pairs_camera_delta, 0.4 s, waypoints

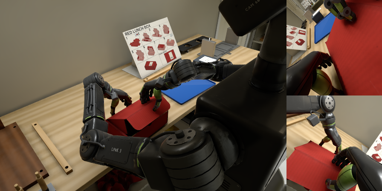R 25 37 861, -16 84 52, -70 -47 54, 45, tips 15 17 124, 21 77 125, 4 78 126, -13 78 122, -27 80 109. L -102 72 984, 2 82 57, -72 41 -56, 80, tips 15 1 125, 20 -95 125, 4 -94 125, -12 -95 121, -27 -92 108. Base. Camera 1482, -3 -81 -58

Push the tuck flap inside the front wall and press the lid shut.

R: position x=-11 y=+3 z=+15 rotation rx=+8.0 ry=-4.8 rz=+6.3 grip=-1 thumb thumb_x=+0 thumb_y=+0 thumb_z=+1 index index_x=+0 index_y=+0 index_z=+0 middle middle_x=+1 middle_y=-1 middle_z=-1 ring ring_x=+0 ring_y=+0 ring_z=+0 little little_x=+0 little_y=+0 little_z=+0 | L: position x=+0 y=+1 z=-1 rotation rx=+0.0 ry=+0.1 rz=+0.0 grip=-1 thumb thumb_x=+0 thumb_y=+0 thumb_z=+0 index index_x=+1 index_y=+2 index_z=+1 middle middle_x=+0 middle_y=-1 middle_z=+0 ring ring_x=+0 ring_y=+0 ring_z=+0 little little_x=-1 little_y=-3 little_z=-2 | base forward=+0 left=+0 turn_left=+0.0
